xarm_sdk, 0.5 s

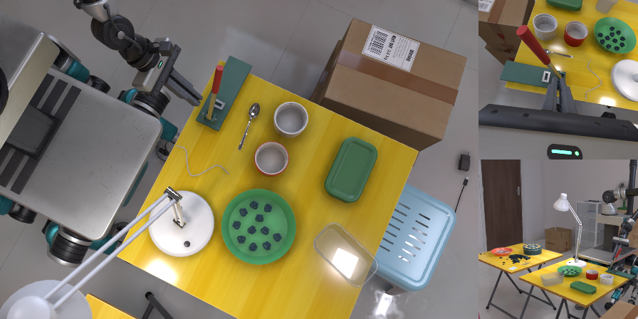R 334 251 102, 61 0 -80, 4 -100 3, 7. Camera 589 -22 1126, -8 17 -98, 90 44 0
arm.set_servo_cartesian([333.9, 250.5, 101.9, 177.8, -37.2, 3.8])
arm.set_gripper_position(44)

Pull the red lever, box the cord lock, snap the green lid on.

arm.set_servo_cartesian([438.0, 180.1, 142.3, 183.3, -34.6, 4.0])
arm.set_gripper_position(0)
